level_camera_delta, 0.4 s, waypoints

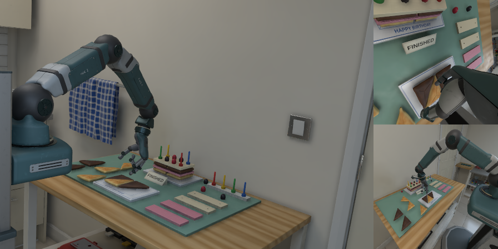R -198 479 1503, -70 72 -2, 63 60 -50, 44, tips 15 6 125, 15 87 126, 6 44 74. Base. Camera 572, 2 19 98, 100 -10 0

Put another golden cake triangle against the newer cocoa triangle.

R477501529530447497499t501500500i500500500m500500499 B500500500
